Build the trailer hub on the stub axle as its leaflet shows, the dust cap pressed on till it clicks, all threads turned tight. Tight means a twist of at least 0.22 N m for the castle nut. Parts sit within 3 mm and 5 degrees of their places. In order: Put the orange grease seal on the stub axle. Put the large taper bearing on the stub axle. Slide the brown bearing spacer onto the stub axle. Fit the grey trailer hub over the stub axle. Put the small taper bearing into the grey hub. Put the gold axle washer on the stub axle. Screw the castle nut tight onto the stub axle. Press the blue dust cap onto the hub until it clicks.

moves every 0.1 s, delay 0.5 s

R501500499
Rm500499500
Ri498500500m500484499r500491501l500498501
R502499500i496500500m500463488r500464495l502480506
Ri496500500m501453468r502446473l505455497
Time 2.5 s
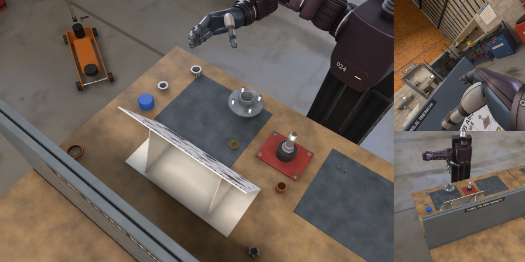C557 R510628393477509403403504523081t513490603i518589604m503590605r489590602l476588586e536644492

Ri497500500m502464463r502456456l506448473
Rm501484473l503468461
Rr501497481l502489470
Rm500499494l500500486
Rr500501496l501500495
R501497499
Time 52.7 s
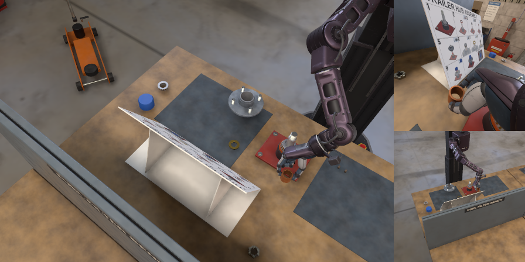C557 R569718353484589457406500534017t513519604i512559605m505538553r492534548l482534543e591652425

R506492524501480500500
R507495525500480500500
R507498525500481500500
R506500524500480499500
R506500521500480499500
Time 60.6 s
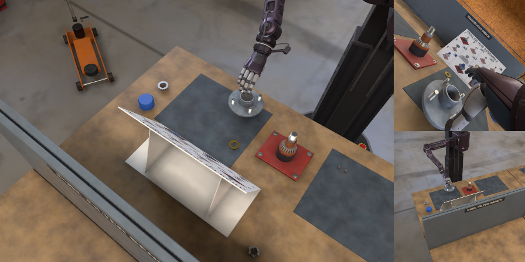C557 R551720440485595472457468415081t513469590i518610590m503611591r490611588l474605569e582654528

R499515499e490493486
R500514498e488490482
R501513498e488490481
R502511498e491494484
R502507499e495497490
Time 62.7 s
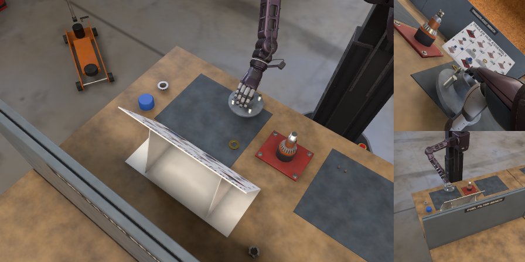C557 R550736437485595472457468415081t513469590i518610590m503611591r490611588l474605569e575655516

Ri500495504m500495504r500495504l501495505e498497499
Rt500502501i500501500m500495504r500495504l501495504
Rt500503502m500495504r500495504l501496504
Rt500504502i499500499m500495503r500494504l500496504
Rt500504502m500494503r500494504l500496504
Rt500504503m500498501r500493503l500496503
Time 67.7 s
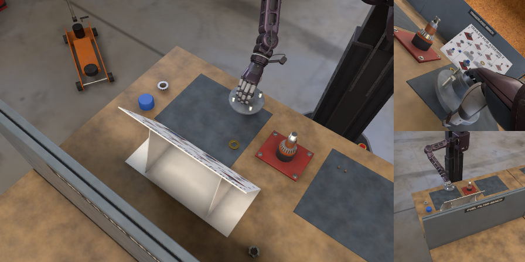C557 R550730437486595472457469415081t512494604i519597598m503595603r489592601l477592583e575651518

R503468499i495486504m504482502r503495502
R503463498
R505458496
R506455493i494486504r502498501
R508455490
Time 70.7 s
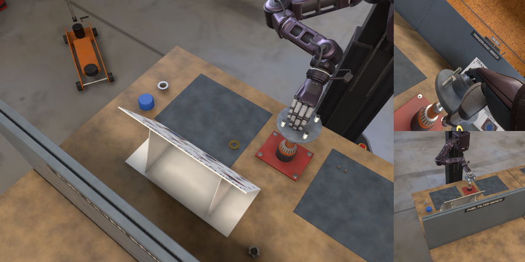C557 R580696386485595472453469417081t512494604i518597598m503595603r489593601l477592583e570672480

Rt501544497i494488503
R502493502
hold
hold
hold
R503494502499501501500
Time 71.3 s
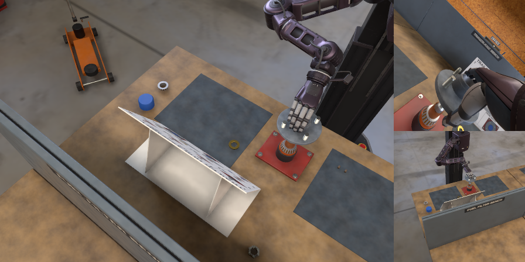C557 R580697386485595472453468417081t512494604i518597598m503595603r489593601l477592583e571672479

hold
hold
hold
R503496504498499502500
R503498505498498504500
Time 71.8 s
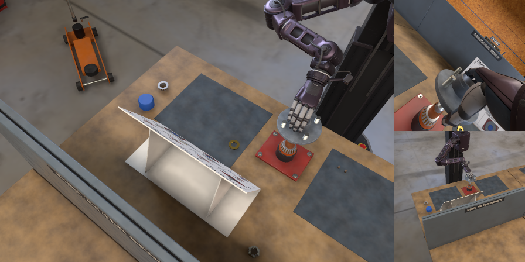C557 R580697386485595472453468417081t513494604i517597597m503595603r489592601l477592583e571672479

R503502505
R503505504498499503500t498544497m504480502r501496501
R502508503
R502510503499500502500
R502512502r502495501
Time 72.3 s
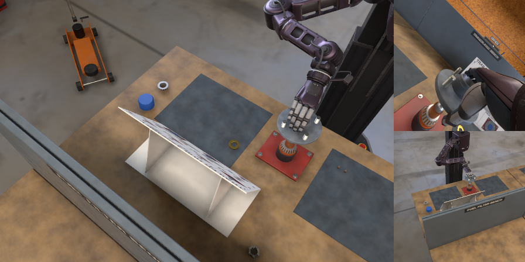C557 R580697386484595472454467418081t513494604i517597597m503595603r489592601l477592583e571673480

R503514502
R503515501
R503515502i495489504r502494502
R503512502
R503509502
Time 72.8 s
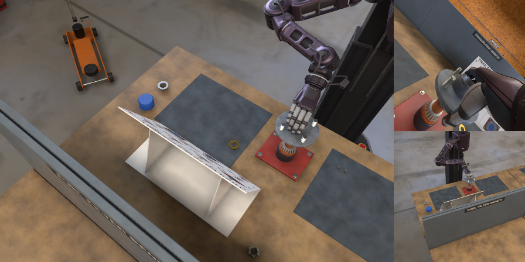C557 R580703387482594471456466417081t513494604i517597597m503595603r489592601l477592583e571674482

R502505501t498544497r502496501
R502503502
R502501502
R503501502t497544497r502494502
R503501502
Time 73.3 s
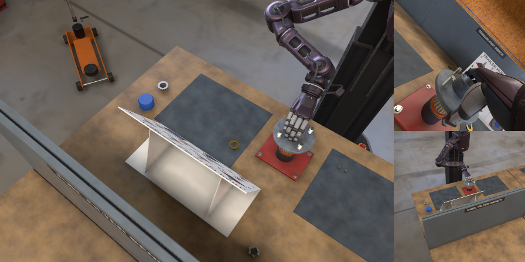C557 R581713387482594471456466417081t513494604i517598597m503595603r489591601l477592583e573679483

hold
R502500501
hold
hold
R502500502499500501500t498534500i495493502m505483502
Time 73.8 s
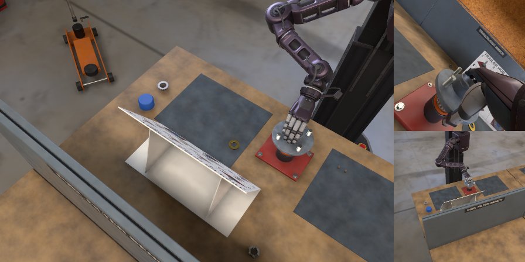C557 R580716387481593470456465418081t512494604i517598597m503595603r489592601l477592583e574680483

R503501502497499502500t497526501i495496501m505485502r502494502
R503502502495499503500t497521502i495498501m505487503
R503503503494499504500t497517502
R504503503494500504500t497515502i497498501m503489502
R504502502495500503500t497513502i498498501r502495501
R504502501497499501500t498512502m502488502r502498501
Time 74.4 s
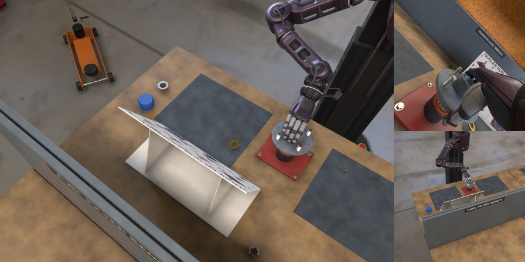C557 R580716387480593468456463418081t512495604i517599596m504596602r489592601l477592583e574681483

Ri502494503m501490502r500502499
Rt504514502i502495502m498500499r499506498
R500502499501500500500t504514503i502494503m498500500r499503499l500498501
R500502498t503513503r500499500
Rt501512502m500497501r500498501
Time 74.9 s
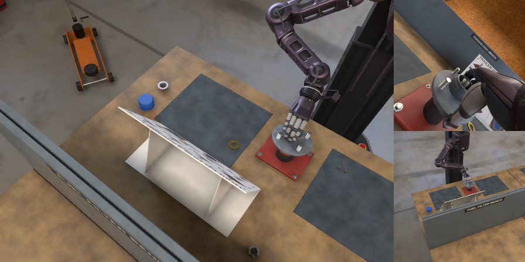C557 R581718388475588459458452423081t510492603i515599597m505595603r490589602l477592583e575684486

Rt500514502i500497502m501495502l500499501
R500500498l500498502
Rt500516501i500495502m501493502r500499500l500496503
Ri499496502r500499501l500497502
Rm501494502
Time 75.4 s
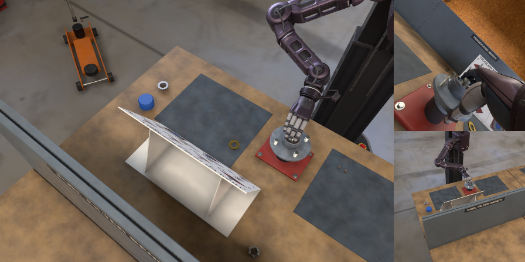C557 R581718388476588459459453422081t510498605i518593600m503589603r490592601l477590584e575684487

Rr500496501
Rm502494501r500497501
Rt500516502m502494501
Rt499513502i499498501m502495501r500499500
R501502499t500505501i500499500m500499500
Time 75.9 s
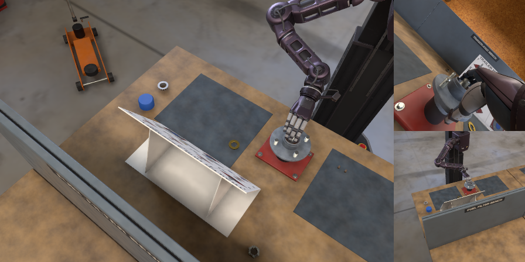C557 R581718388476588459459453422079t509498605i518591602m503588605r490591602l477587586e575684487

Rt501500500i500501499m500501500r500501500l500501500
Rt500498499i500503498m500503499r500504499l500503498
Rt500497499i500505497m500505498r500506498
Rt501487495i500516490m500513492r500513492l499512490
Rt502474484m500521484r500522484l497518484
Ri500511492m500521484r500516488
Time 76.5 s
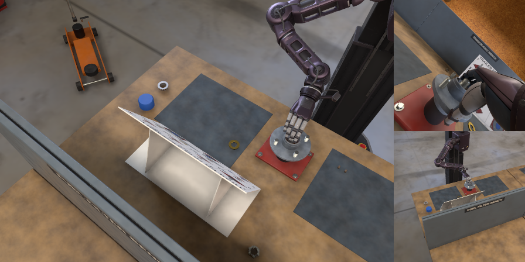C557 R581718388475588459459453422081t509496605i518592602m504589605r490587602l477587586e575684487

Rt502486489m500510492r500509493
Rt502493494m500502499
Rt502498497m500498502
Rt501500499
Rt500500499
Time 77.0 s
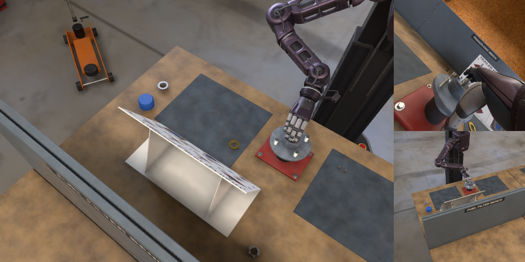C557 R581719388476588459459453422081t511480598i518607592m504606594r490606592l476600576e576684487

hold
hold
hold
hold
R500501499
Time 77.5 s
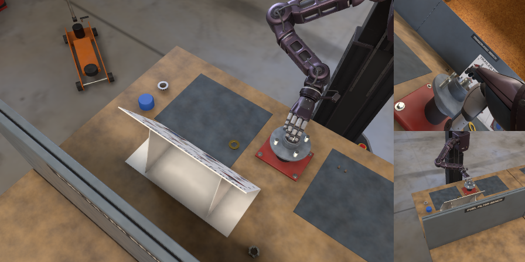C557 R581719388476588459459453422081t513469589i518610590m504611590r490610588l474605570e576684487

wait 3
R501490500
R501479500
R498464503
R493457507
R484465517499503499500
R477481525498508497500
R474497528497513494500
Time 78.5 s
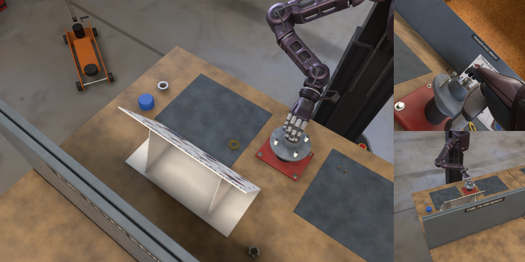C557 R581718388476588460459453422081t513469589i518610590m504611590r490610588l474605570e575684487

R474502527496516492500
R473505527495518492500
R472507529495518492500
R469510533496518492500
R466511536496518492500
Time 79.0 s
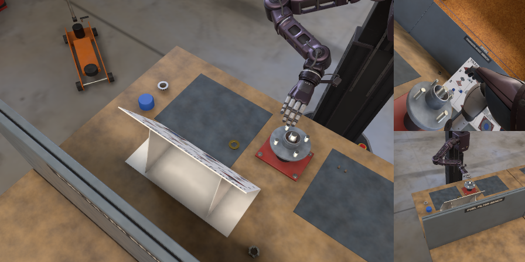C557 R575703394475588459455453424081t513469589i518610590m504611590r490610588l474605570e571673492

R464512537496519492500
R464512537496519492500
R464513537496519492500
R464512537495518492500
R463513538495518492500
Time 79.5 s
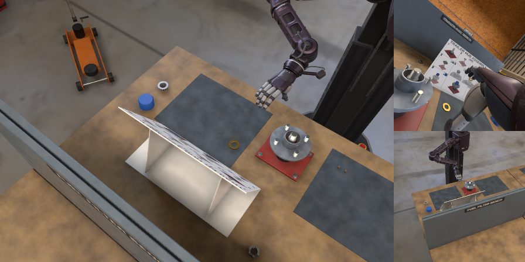C557 R561706408476588460430455445081t513469589i518610590m504611590r490610588l474605570e571663503

R464512538496518492500
R464512537496519492500
R464512537496519492500
R464513537496519492500
R464512538496518492500
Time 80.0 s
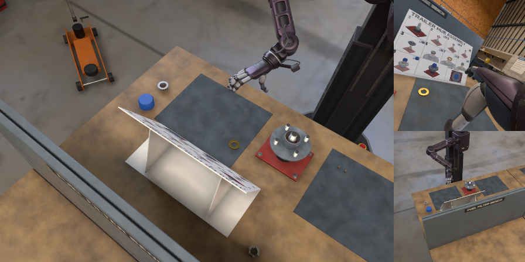C557 R543712426476588460411463473081t513469589i518610590m504611590r490610588l474605570e571648508

R464512538496518492500
R464512538496519492500
R464513537496519493500
R465513537496518493500
R467511535496517493500
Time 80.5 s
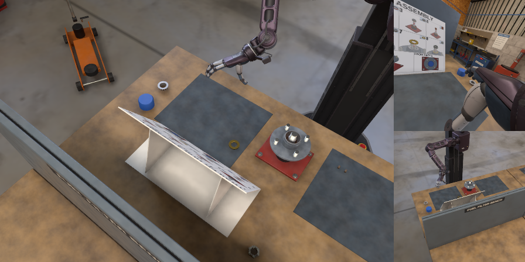C557 R525718444476589461403476504081t513469589i518610590m504611590r490610588l474605570e572641509

R471509531496515494500
R479506522497511496500
R488503512499507498500
R496501505
hold
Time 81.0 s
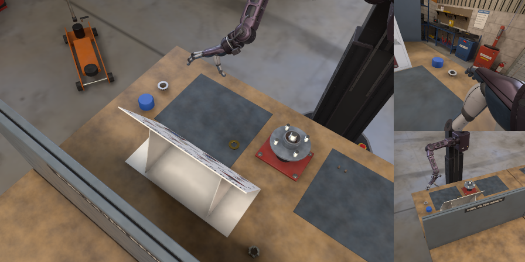C557 R507725463476589461407490534081t513469589i518610590m504611590r490610588l474605570e572643509

R501499500500500500500
hold
hold
hold
B503497500
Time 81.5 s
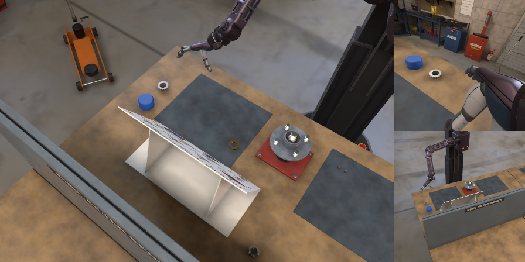C557 R498728473476589461413498550081t513469589i518610590m504611590r490610588l474605570e571647509

B511488500
B522476500
B531466500
R496504497 B535462499
B533463499
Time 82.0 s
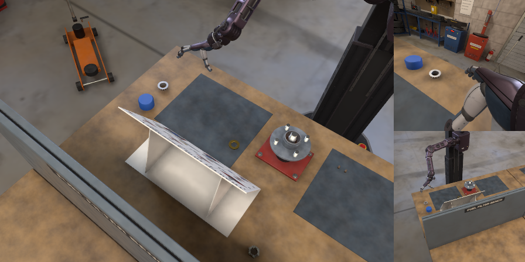C557 R498728473476589461413499550081t513469589i518610590m504611590r490610588l474605570e571647509

B525472500
B515484500
hold
hold
hold
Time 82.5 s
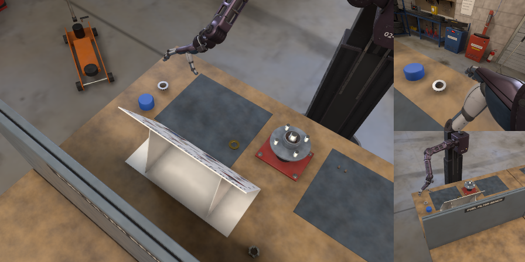C557 R481728467476589461413499550081t513469589i518610590m504611590r490610588l474605570e555648503

hold
hold
hold
hold
hold
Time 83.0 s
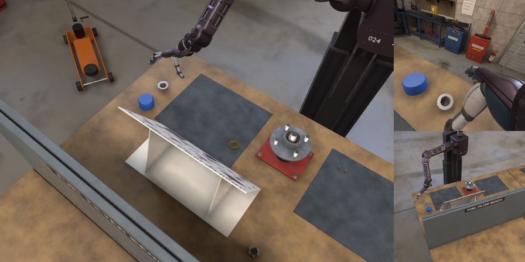C557 R472728464476589461413498550081t513469589i518610590m504611590r490610588l474605570e545647500

hold
hold
hold
Rt500502502i499497503m500492504r500498501
Rt501508507i497491508m499464506r499480508l500493508
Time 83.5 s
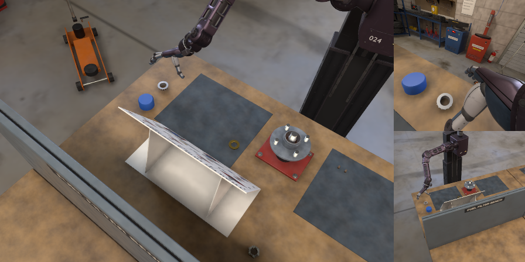C557 R472728464476589461413499550081t513469589i518610590m504611590r490610588l474605570e545647500

Rt500514511i495484512m500437490r500440501l504462518
Rt500516511i496482511m501440474r501430478l507435503
Rt501514508m503463469r502448462l507438474
Rt501508504r501481468l504466462
Rt499504502r501496484l501491475
Rm500499496
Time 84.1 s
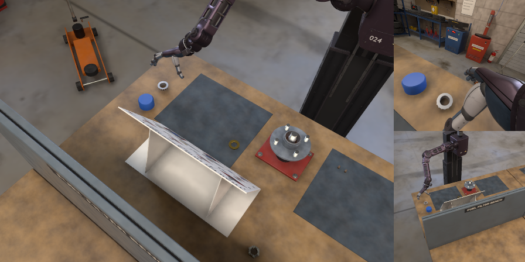C557 R472728464476589461413499550081t513473593i516605595m503588597r489598594l474601575e545647500

R501501499t499507502i500489502r501499497l501500497
R498505496t500515501i500485501
R496511492t500510502i500490502m500500499
R493517490t501525501i501478501m500500497r500500498l500500498
R492521489t500501499i500498500m500499500r499500500l500500501
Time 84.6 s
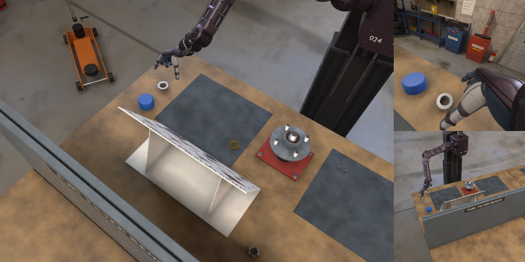C557 R472728464476589461413499550061t513489603i513589604m505537565r491534558l482532552e545647500

R494519491l500500501
R497516493t499494499m500500501r500500501
R499514496t500510500i501487499m500500499r500500499l500500499
R501512498t501527497i502471495m500500497r500500497l500500498
R501507500t500507500i500494500m501500500r500500499l500500499
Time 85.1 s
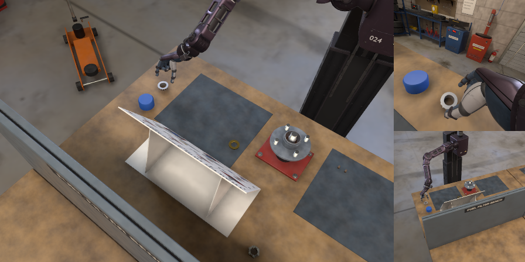C557 R469733461476589461413499550030t513509606i513568607m505537561r492534555l482533549e545654499

Rt500492499i499512500m500500501r500500501l500500501
Rt500490499i499516500
Ri499512499
Rt500501500i500502500
Rt500507500i500495500
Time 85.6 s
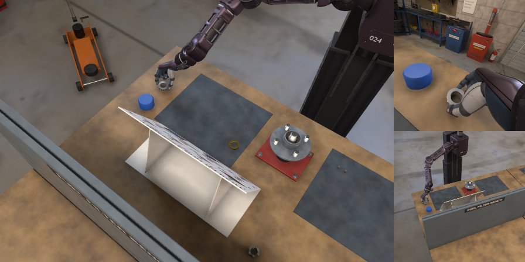C557 R468741459476589461413499550023t513513605i513561605m505536561r491534554l482533549e546665496

Ri500494500
Rt500505500i500495500
Rt500504500i500495500
Ri500495500
Rt500503500i500495500
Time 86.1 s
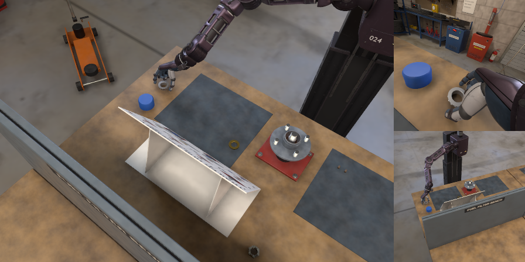C557 R468741459476589461413499550038t513506604i512575605m505536562r491534555l482533550e546665496

Rt500503500i500495500
Rt500504500i500495500
Rt499500500i500499500
Rt500505499i501495499r500500499l501500499
Rt500509499i501491499m500500498r500500498l501500498
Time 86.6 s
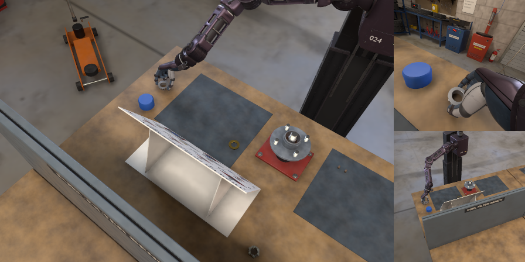C557 R468741459476589461413499550026t513513604i512567605m505536562r491534555l482533550e546665496

Rt501512498i501488498m500500497r500500497
Rl501500498
Rt501513498i501488498m500500497r500500498l501500498
Rr500500498
Rm500500497r500500498l500500498
Ri501487498r500500498l500500498
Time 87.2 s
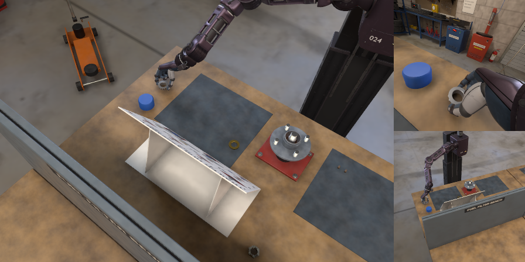C557 R468741459476589461413499550022t512515604i513563605m505536561r491534554l482533549e546665496

hold
R501495499m500500498r500500498l500501498
R503489498
R509480495
R517474490500499500500m500501498r500501499l500501499
R525473483500495500500
R532477478500489500500
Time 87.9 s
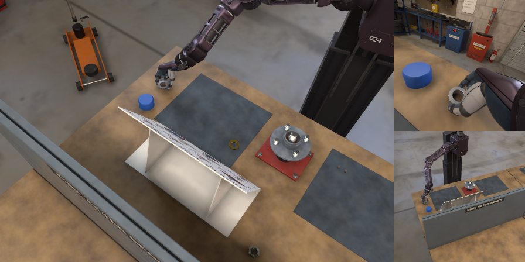C557 R468741459476589461413499550021t513516604i512563605m505536556r492533550l482533545e546665496

R536481475500484500500
R539483474500481499500r500501499l500501499
R543485471500479499500
R546485469500479499500
R548486467500479500500
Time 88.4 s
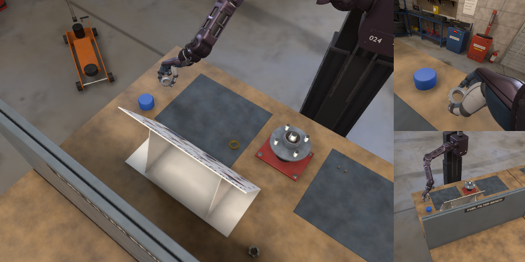C557 R473732456476589461412498548022t513516604i512563605m505537553r492534548l482534543e545655499

R548486466500480500500r499501499
R549486466500481500500
R549485465500481499500
R549486465500480499500
R548486465500480500500
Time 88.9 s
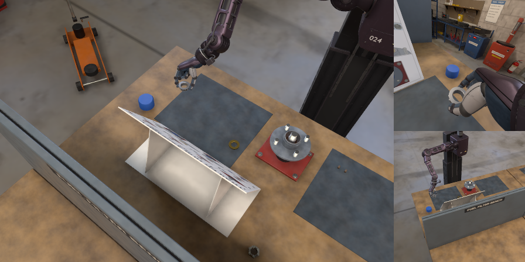C557 R492724442489589456402498520022t513516604i512563605m505537553r492535547l482535542e546642500

R549486465499480500500
R548486466499481499500
R549486465500481499500
R549486465500481500500
R549486465500480500500
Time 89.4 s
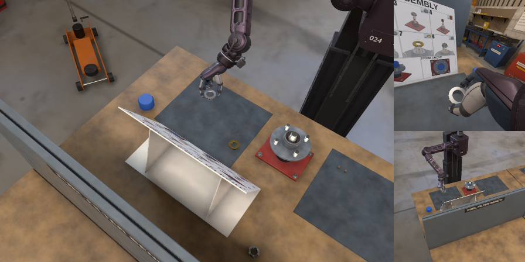C557 R515718426503589455401498489022t513516604i512563605m505537553r491536547l482535542e546638501

R548486465499480500500
R548486465499481500500
R548486465500481500500
R547487467500482500500
R542488470500483500500
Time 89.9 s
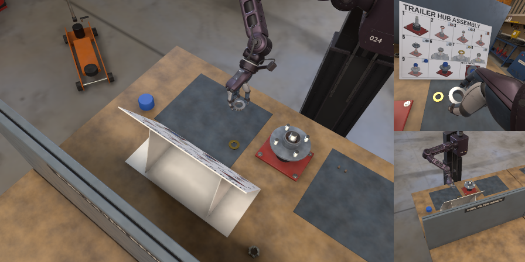C557 R539711410518589459409498458022t513516604i512563605m505537553r491536547l482535542e545645499

R530492479500488500500
R518494487500493500500
R509498495
hold
hold
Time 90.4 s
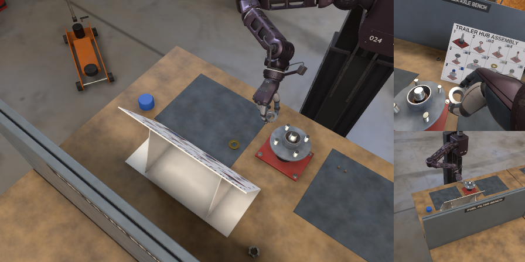C557 R562705394530589466427498432022t513516604i512563605m505537553r491536547l482535542e545669490

R501499500
hold
hold
R501499500500499500500
hold
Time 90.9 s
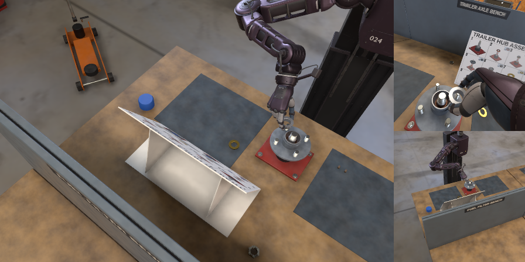C557 R570703388533589470435498424022t513516604i512563605m505537553r491536547l482535542e546676482

hold
R502500499
R507501494
R512503490
R517505486
R518506485
R514508489
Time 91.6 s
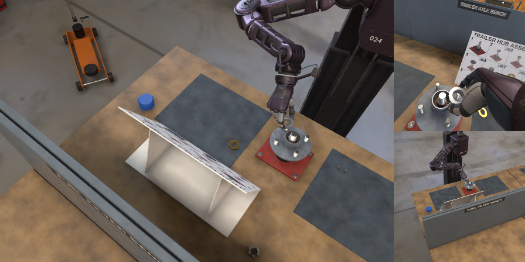C557 R570702388534589470436498423022t513516604i512563605m505537553r491536547l482535542e546676482

R508511494
R503513499
R502513500
R501513500
R501511500
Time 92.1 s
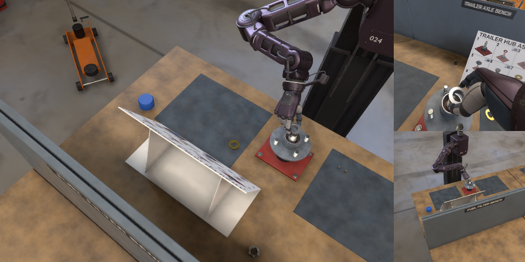C557 R576704383534589470436499423022t513516604i512563605m505537553r491536547l482535542e548682475

R501507500
R501504501500501500500
hold
hold
Rt500509498i501490498
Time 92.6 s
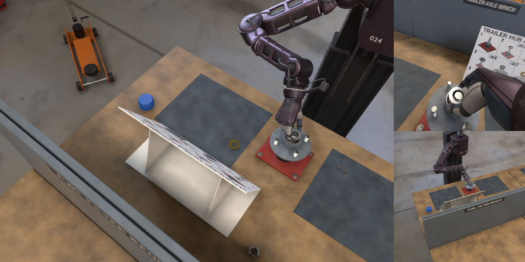C557 R577711382534589470436499423022t513516604i512563605m505537553r491536547l482535542e550686474

Rt500503500i500497500
Rt500499500i500501500
Rt500497500i500504500
R501503499t501496500i500506500
Rt500492500i499510500m500499504r500499503l500499503
R501502499t500493500i499511500m500500505l501497503
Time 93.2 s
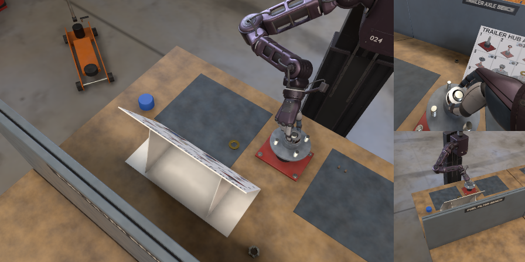C557 R577711382533589468435497424022t512516604i513563605m505537553r491536547l482535542e551686475

Rt500496500i499506500m500500506r500498506l500499504
Rt501500500i500501500m500500505r500499503l501498503
R501498500t500501500i500498500m500500504l500500504
R501497500t500501500m500500503r500500502
R501496500
